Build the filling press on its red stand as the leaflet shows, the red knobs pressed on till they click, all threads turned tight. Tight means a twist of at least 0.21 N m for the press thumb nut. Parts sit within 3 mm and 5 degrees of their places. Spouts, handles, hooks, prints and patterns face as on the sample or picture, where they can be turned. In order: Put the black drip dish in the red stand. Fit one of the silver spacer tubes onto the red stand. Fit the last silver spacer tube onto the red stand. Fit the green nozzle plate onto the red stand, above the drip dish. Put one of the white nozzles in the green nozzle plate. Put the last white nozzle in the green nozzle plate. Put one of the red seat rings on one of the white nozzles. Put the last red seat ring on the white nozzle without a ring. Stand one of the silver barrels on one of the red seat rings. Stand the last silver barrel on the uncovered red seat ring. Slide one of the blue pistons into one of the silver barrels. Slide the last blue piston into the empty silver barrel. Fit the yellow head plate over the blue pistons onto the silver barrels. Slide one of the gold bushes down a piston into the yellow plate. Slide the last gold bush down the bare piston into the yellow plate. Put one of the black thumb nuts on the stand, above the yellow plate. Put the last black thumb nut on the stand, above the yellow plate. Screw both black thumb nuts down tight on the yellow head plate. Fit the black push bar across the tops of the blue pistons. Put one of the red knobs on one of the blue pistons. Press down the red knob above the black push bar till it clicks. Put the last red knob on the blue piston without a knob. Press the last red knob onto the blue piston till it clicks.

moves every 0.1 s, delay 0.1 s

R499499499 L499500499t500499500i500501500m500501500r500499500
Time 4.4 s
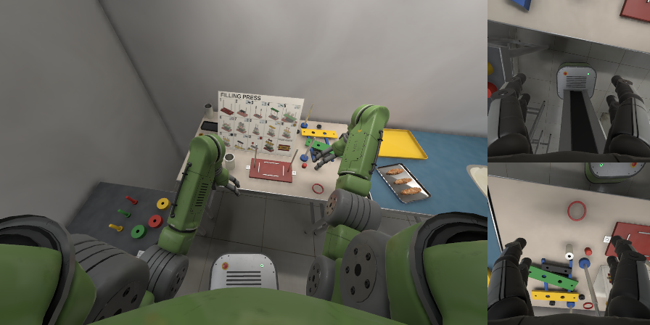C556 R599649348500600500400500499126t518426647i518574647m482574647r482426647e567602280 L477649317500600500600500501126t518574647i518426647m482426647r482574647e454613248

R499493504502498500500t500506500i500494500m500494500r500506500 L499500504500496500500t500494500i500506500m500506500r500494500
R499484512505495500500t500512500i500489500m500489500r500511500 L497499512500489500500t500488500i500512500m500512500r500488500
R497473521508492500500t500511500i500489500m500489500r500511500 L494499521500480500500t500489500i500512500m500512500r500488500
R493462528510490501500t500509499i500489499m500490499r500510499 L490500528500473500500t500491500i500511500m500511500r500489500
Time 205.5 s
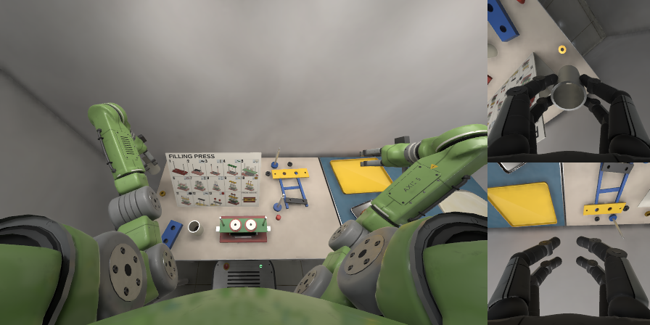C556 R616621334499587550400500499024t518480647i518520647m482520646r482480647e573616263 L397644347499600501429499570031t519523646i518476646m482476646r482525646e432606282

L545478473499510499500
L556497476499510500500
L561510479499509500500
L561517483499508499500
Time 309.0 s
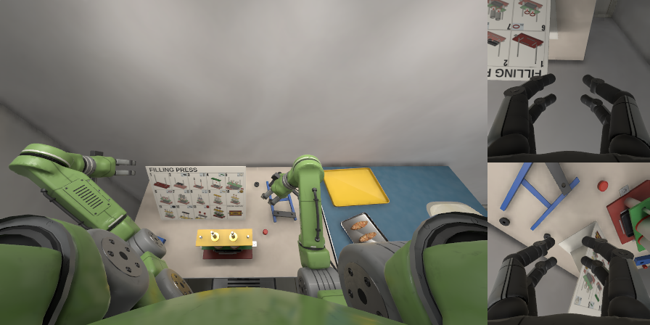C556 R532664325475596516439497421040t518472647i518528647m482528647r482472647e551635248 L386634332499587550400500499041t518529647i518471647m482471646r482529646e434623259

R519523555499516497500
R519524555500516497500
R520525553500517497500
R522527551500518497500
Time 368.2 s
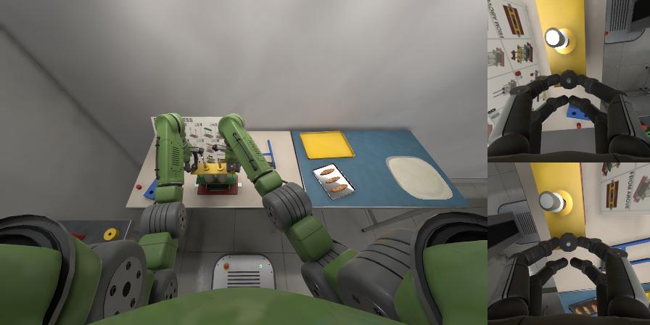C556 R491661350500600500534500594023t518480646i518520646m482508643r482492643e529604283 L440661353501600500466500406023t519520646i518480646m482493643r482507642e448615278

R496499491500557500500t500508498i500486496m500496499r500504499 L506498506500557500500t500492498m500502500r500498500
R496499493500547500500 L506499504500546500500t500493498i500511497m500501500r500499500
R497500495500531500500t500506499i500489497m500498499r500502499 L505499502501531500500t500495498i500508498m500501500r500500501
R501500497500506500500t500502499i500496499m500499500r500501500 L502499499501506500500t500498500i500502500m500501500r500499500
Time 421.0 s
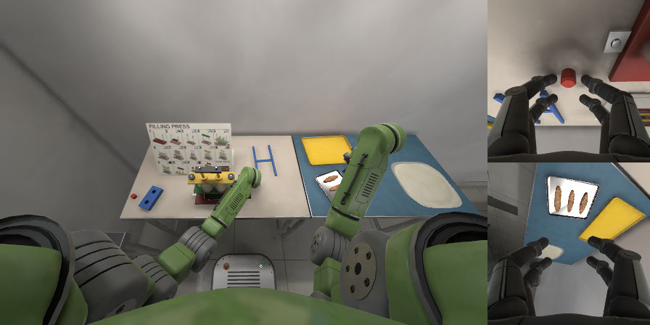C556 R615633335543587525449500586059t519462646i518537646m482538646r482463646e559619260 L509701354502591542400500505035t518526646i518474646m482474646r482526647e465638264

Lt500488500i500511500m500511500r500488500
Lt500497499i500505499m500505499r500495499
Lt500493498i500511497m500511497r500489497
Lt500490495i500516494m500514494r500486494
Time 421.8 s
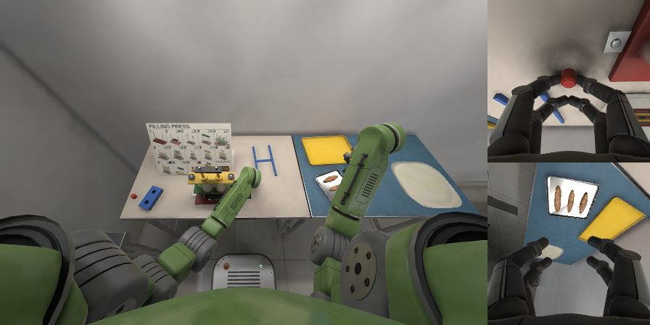C556 R615633335543587525449500586059t519462646i518537646m482538646r482463646e559619260 L509701354502591542400500505018t518517646i518482646m482494642r482506642e465638263

Li500517494
L499497500
L500485500
L500471501
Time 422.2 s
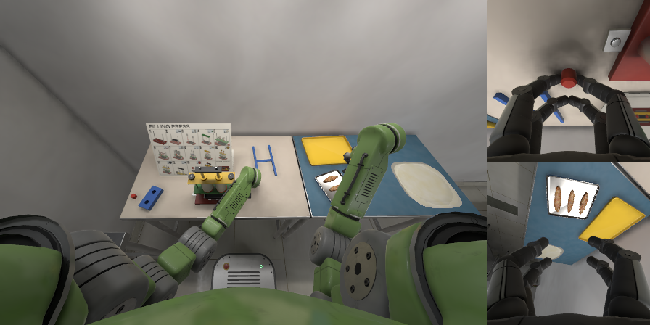C556 R615633335543587525449500586059t519462646i518537646m482538646r482463646e559619260 L509699355502591542400500505018t518517646i518482646m482494642r482506642e465637263

L500456507500499500500
L497446514
L490442520500498500500
L480444523499497500500
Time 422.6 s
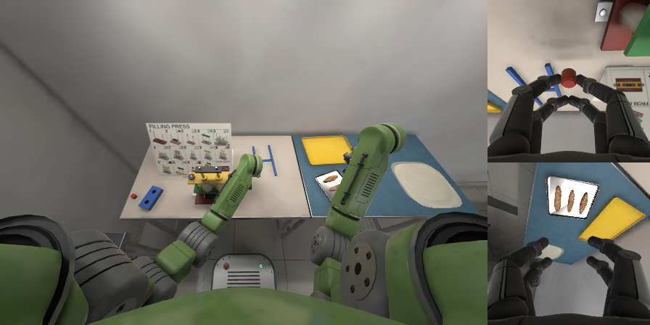C556 R615633335543587525449500586059t519462646i518537646m482538646r482463646e558619260 L507678360501591542400500503018t518517646i518482646m482494642r482506642e467633268

L468447520499497500500
L458451513500497500500
L451456503500497500500
L448459495500496501500
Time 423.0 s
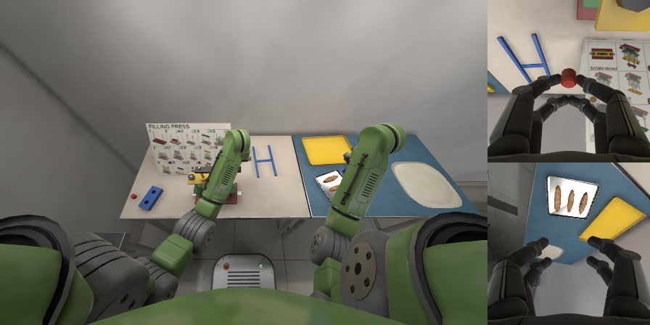C556 R615633334543587525449500586059t519462646i518537646m482538646r482463646e558619259 L491656366500591542400501499018t518517646i518482646m482494642r482506642e464627272

L448462486500496501500
L449463478500496501500
L452465471499496501500
L457468467499496500500
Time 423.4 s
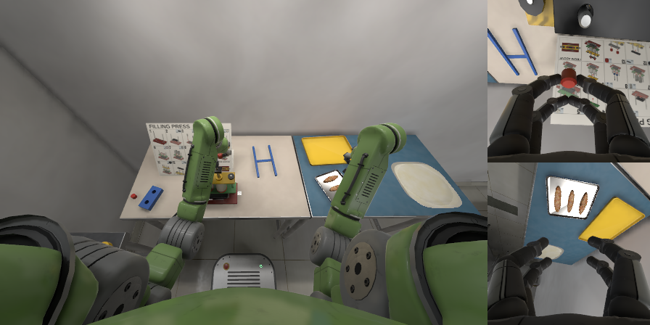C556 R615633334543587525449500586059t519462646i518537646m482538646r482463646e559619260 L469640358498591542400500494018t518517646i518482646m482494642r482506642e457624267

L464473465500497500500
L472480465499497501500
L482491471499497501500e495493477
L490499479e497497481
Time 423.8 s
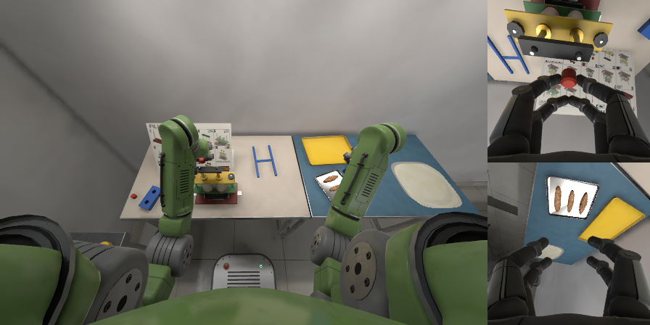C556 R615633335543587525449500586059t519462646i518537646m482538646r482463646e559619260 L457632344496591542401501490018t518517646i518482646m482494642r482506642e453621256

L495502488e499500490
Le500500498
hold
hold
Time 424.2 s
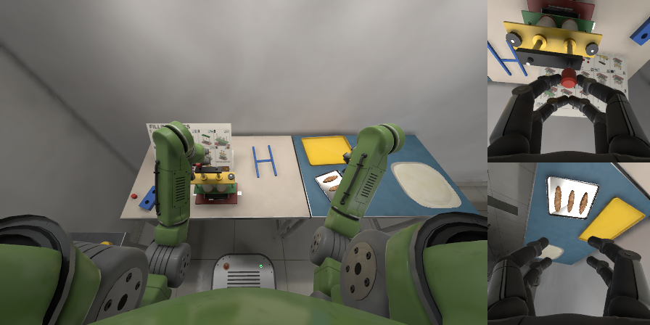C556 R615634335543587525449500586059t519462646i518537646m482538646r482463646e559619260 L456633342496591542401500489018t518517646i518482646m482494642r482506642e453622254

hold
hold
L500500497
hold
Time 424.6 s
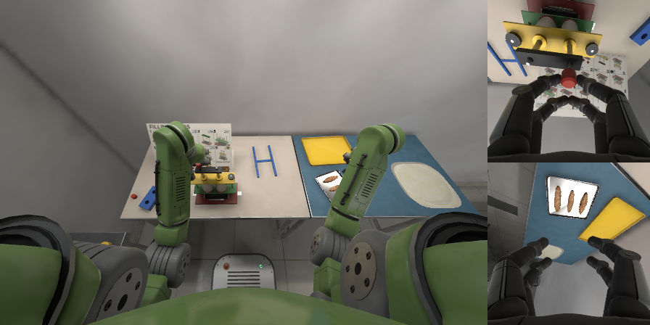C556 R615633335543587525449500586059t519462646i518537646m482538646r482463646e559619260 L456633341496591542401500489018t518517646i518482646m482494642r482506642e453622253

L500500498
hold
hold
L499503499
L498506499499499500500
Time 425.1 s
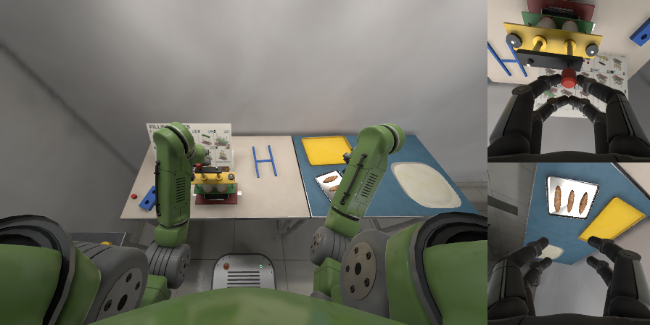C556 R615633335543587525449500586059t519462646i518537646m482538646r482463646e559619260 L456633341496591542401500489018t518517646i518482646m482494642r482506642e453622253

L498505499
hold
hold
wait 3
L500499500
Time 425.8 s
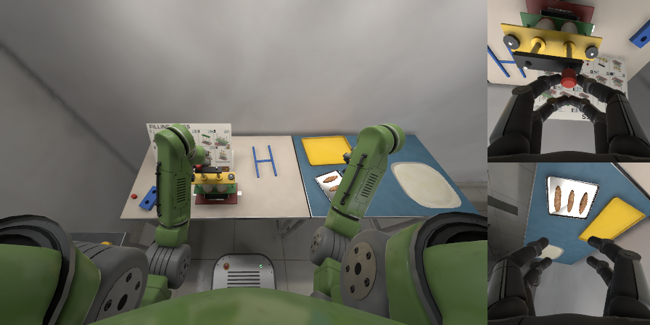C556 R615633335543587525449500586059t519462646i518537646m482538646r482463646e559619260 L456635341495591541401500488018t518517646i518482646m482494642r482506642e453622253

hold
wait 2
L499500499
L499501499
L499502498
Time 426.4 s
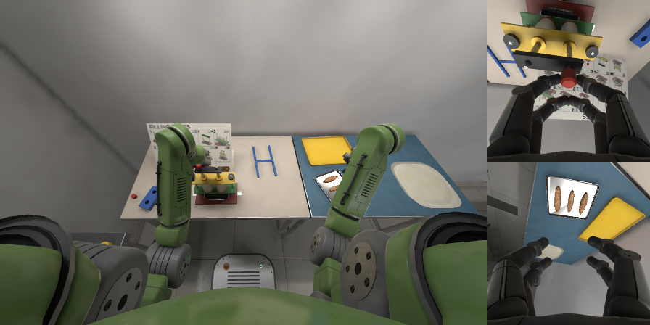C556 R615633335543587525449500586059t519462646i518537646m482538646r482463646e559619260 L456635342495591541401500488018t518517646i518482646m482494642r482506642e453622253

L499504498
L499505499
L499505499
L500504499
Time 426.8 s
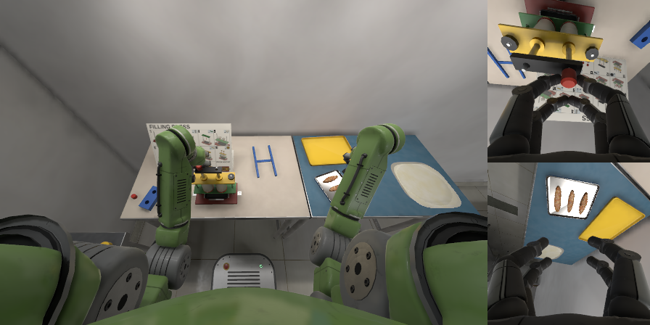C556 R615633335543587525449500586059t519462646i518537646m482538646r482463646e559619260 L456637341495591541401500488018t518517646i518482646m482494642r482506642e453624253

L500503499
hold
hold
Lt500494498i500509497m500502499r500497499
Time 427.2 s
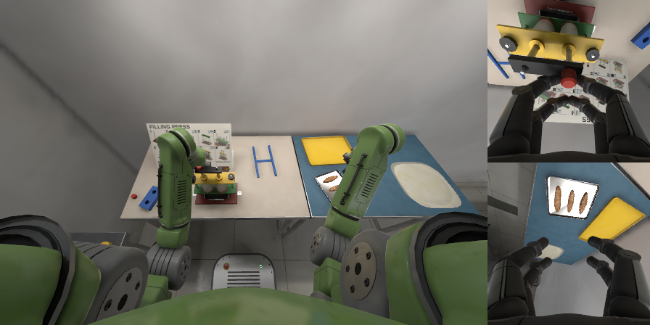C556 R615634335543587525449500586059t519462646i518537646m482538646r482463646e559619260 L456638341495591541401500488019t518517646i518482646m482493642r482506642e453624252

Lt501500500i500501500m500501500r500499500
Lt500501500i500499500m500499500r500501500
Lt500502500i500498500m500498500r500502500
Lt500502500i500498500m500498500r500503500
Lt500503500i500498500m500497500r500503500
Lt500505500i500495500m500490502r500510502
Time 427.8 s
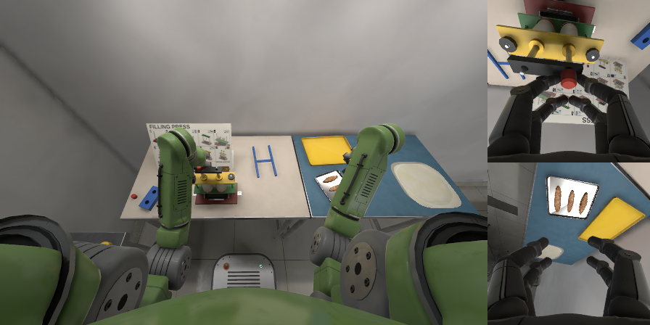C556 R615633335543587525449500586059t519462646i518537646m482538646r482463646e559619260 L456638341495591541401500488024t519520647i518480647m482491643r482509643e453624252

Lt500504500i500497500m500488503r500512503
Lm500489503r500511503
Lm500492502r500508502
hold
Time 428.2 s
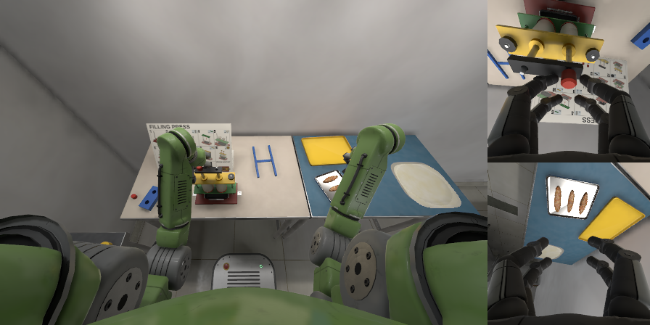C556 R615633335543587525449500586059t519462646i518537646m482538646r482463646e559619260 L456638341495591541401500488031t519524647i518476647m482480646r482520646e453624252

hold
hold
L500492498
L500484498
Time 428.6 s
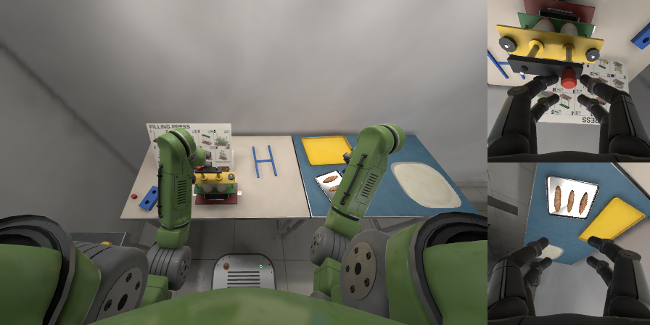C556 R615633335543587525449500586059t519462646i518537646m482538646r482463646e559619260 L456637341495591541401500488031t519524647i518476647m482477646r482523646e453624252

L500483499
L500486499t500497500i500503500m500502500r500498500
L500490499t500495500i500505500m500504500r500496500
L499494499t500495500i500505500
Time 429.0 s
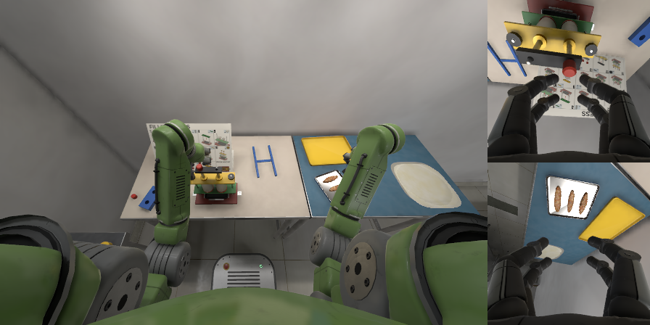C556 R615633335543587525449500586059t519462646i518537646m482538646r482463646e559619260 L456631341495591541401500488027t519522647i518479647m482478646r482522646e453620255

Lt500495500i500505500m500504500r500496500
Lt500495500i500505500m500504500r500496500
Lt500495500i500505500m500504500r500496500
Lt500495500i500505500m500504500r500496500
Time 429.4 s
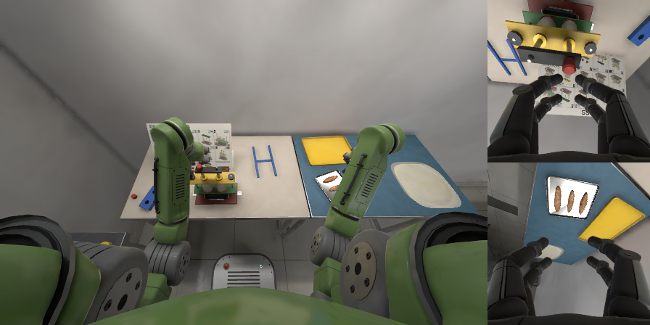C556 R615633335543587525449500586059t519462646i518537646m482538646r482463646e559619260 L456630341495591541401500488015t519515647i518484647m482483646r482517646e453620255

Lt500495500i500505500m500504500r500496500
L500500499t500495500i500505500m500504500r500496500
L500502499t500495500i500505500m500504501r500496501
L499502499t500495500i500505500m500504500r500496500
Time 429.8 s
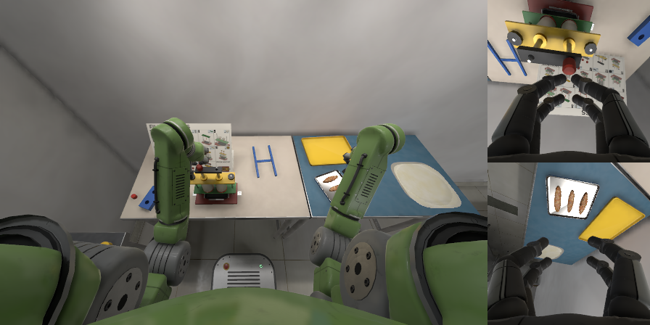C556 R615633335543587525449500586059t519462646i518537646m482538646r482463646e559619260 L456631341495591541401500488003t519509647i518490647m482487646r482513646e453620255

L499501499t500495500i500505500m500504500r500495500
Li500505500m500505500r500495500
Lm500505500r500495500
Lm500505500r500495500
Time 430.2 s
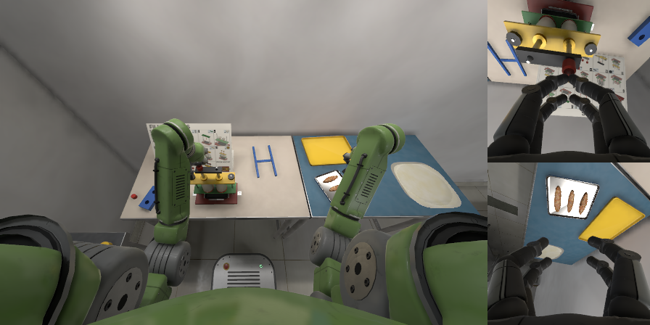C556 R615633335543587525449500586059t519462646i518537646m482538646r482463646e559619260 L456631341495591541401500488000t519506647i518493648m482492647r482508647e453620254

L500500498t500496498i500506497m500503498r500497498
L500502498t500494497i500508496m500505497r500495497
L500504499t500494498
L499505499i500508497
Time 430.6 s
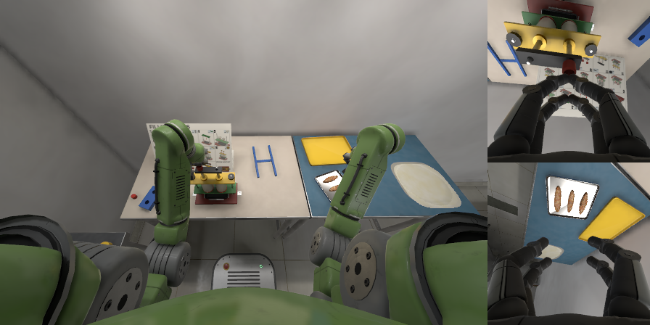C556 R615633335543587525449500586059t519462646i518537646m482538646r482463646e559619260 L456632341495591541401500488000t519506647i518494647m482494646r482506646e453621254

L499506499t500495498
L499508499t500491496i500513494m500510496r500490496
L499510499t500487494i500519491m500515493r500484493
L499512500m500516492r500484492
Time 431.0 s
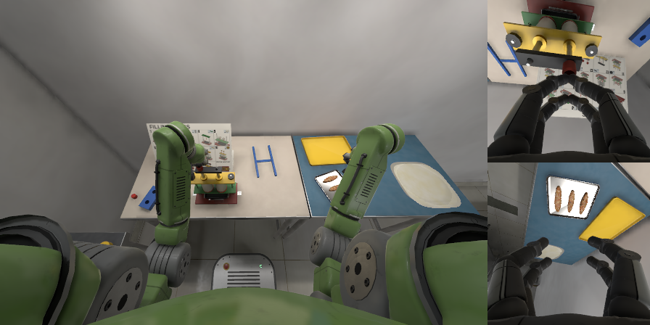C556 R615634335543587525449500586059t519462646i518537646m482538646r482463646e558620261 L456633342495591542401500488000t518505647i518494647m482494646r482505646e453622255

L498514500t500487494i500519491
L498500500
hold
hold
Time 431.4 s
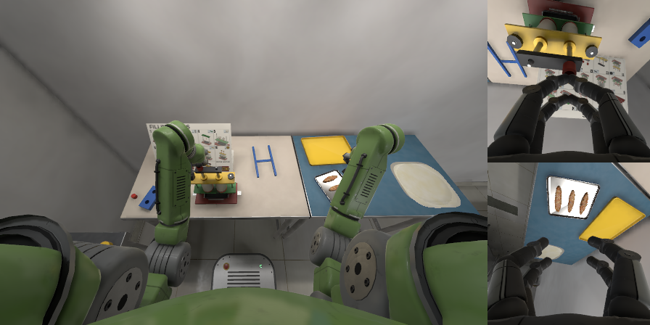C556 R615634335543587525449500586059t519462646i518537646m482538646r482463646e558619260 L456633341495591541401500488000t518504647i518494647m482494646r482505646e453621255

L499500499501500500500
hold
hold
hold
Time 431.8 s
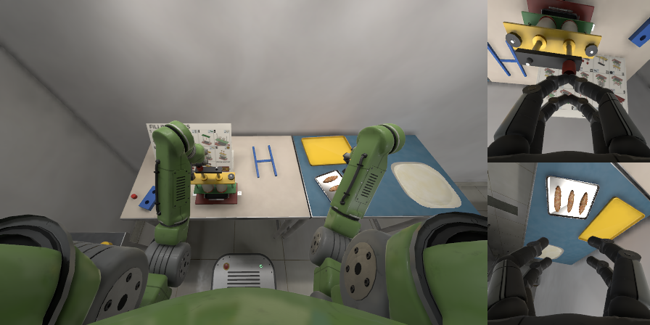C556 R615633335543587525449500586059t519462646i518537646m482538646r482463646e559619260 L456633341495591541401500488000t518504647i518494647m482494646r482505646e453622254

L493493503500497501500
L484488507500494501500t500488494m500515493r500486493
L466492511501490500500t500496496i500510494m500507496r500494496
L450503513501487500500t500510500i500493499m500492500r500509500
